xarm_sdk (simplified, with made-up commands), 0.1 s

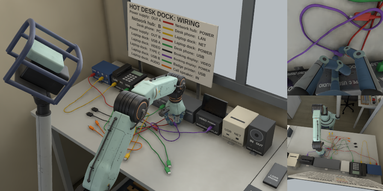R 596 85 16, 3 3 -100, 62 78 4, 28, tips 0 28 102, 16 10 147, -16 10 147. Base. Camera -501 -759 1179, 59 56 -58, 65 -76 -7
arm.set_servo_cartesian([595.9, 84.6, 16.3, 177.8, 0.1, 141.7])
arm.set_gripper_position(169)
arm.move_thumb(0.0, 28.3, 101.9)
arm.move_index(16.4, 9.7, 147.0)
arm.move_middle(-16.4, 9.5, 146.6)
base.move(0.0, 0.0, 0.0)

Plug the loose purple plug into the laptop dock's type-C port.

arm.set_servo_cartesian([595.9, 84.6, 13.7, 177.8, 0.2, 141.7])
arm.move_index(16.5, 9.8, 146.9)
arm.move_middle(-16.5, 9.9, 146.7)
base.move(0.0, 0.1, 0.0)
